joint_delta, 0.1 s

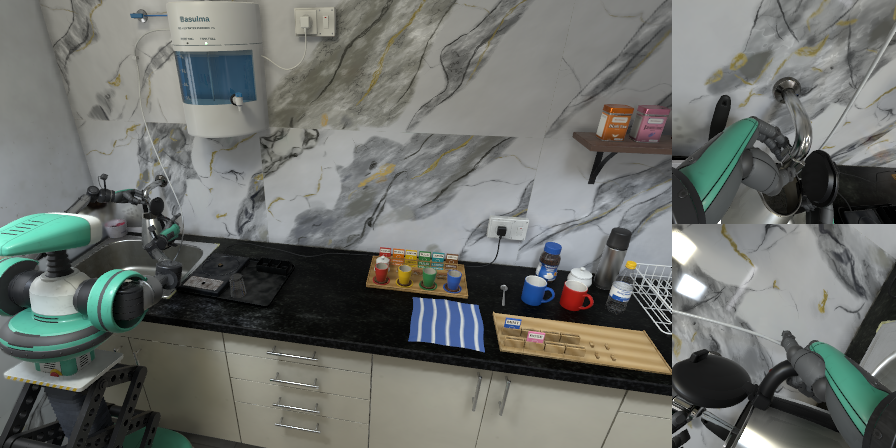R joints 83 -3 -84 47 144 48 22, 785 106 151, 74 66 16, 66 -75 3, 0, tips 55 100 78, 22 36 62, 5 39 54, -12 39 53, -29 45 64. L joints 100 30 -60 34 117 -57 20, 774 200 249, 8 -90 -43, -100 -9 2, 17, tips 14 -29 124, 24 -63 125, 5 -59 124, -10 -43 56, -22 -42 51. Torso joints 186. Base. Camera -787 -1073 1010, 88 18 -45, 20 -98 -1

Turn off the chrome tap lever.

R499503507511508504500500t500500500i501503498m500503499r500502498l500500499 L482562475631460581607485t508462481i495527487m501505498r500501500l501500500
